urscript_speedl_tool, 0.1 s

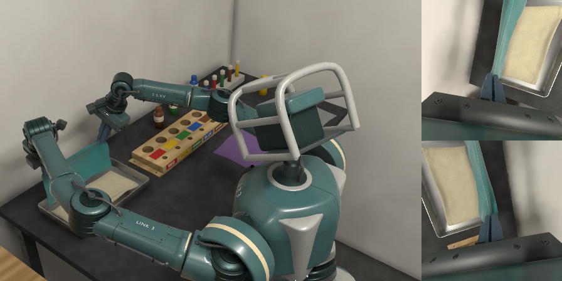R -313 878 1221, -38 93 2, -78 -33 54, 2. L -438 876 1046, -16 92 36, 77 34 -53, 2. Base. Camera 1031, 2 58 81, 100 -4 0

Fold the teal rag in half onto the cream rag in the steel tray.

speedl(in_tool([0.000, 0.000, 0.000, 0.00, 0.00, 0.00]), a=5) # right
rq_move(255) # right
speedl(in_tool([0.000, 0.000, 0.000, 0.00, 0.00, 0.00]), a=5) # left
rq_move(255) # left
set_base([0.000, 0.000, 0.00])
